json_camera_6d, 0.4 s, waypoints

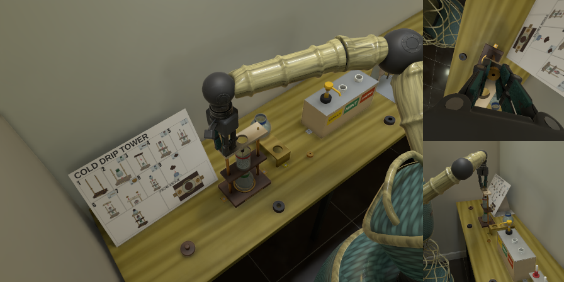R 43 11 1042, 10 63 77, -68 -53 52, 22. Camera 1885, -10 -63 -77
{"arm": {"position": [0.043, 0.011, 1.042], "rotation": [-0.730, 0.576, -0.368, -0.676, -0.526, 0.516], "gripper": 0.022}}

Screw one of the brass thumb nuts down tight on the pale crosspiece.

{"arm": {"position": [0.043, 0.011, 1.043], "rotation": [-0.983, -0.054, 0.176, 0.152, -0.777, 0.611], "gripper": 0.013}}
